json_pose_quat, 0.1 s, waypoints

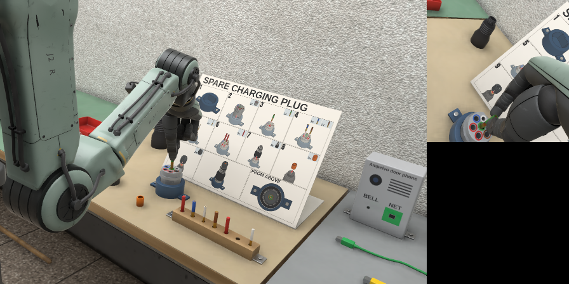R 522 25 113, 0 0 -100, 97 26 0, 0, tips 19 46 148, 22 68 150, 8 54 75, -14 51 67. Camera -284 -412 504, 86 36 -36, 42 -90 12
{"arm": {"position": [0.522, 0.025, 0.113], "rotation": [0.001, -0.609, -0.793, 0.000], "gripper": 0.000, "thumb": [0.019, 0.046, 0.148], "index": [0.022, 0.068, 0.150], "middle": [0.008, 0.054, 0.075], "ring": [-0.014, 0.051, 0.067]}}

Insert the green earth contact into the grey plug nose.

{"arm": {"position": [0.521, 0.025, 0.108], "rotation": [0.003, -0.610, -0.792, 0.002], "thumb": [0.021, 0.054, 0.146], "index": [0.023, 0.060, 0.147], "ring": [-0.013, 0.051, 0.067]}}
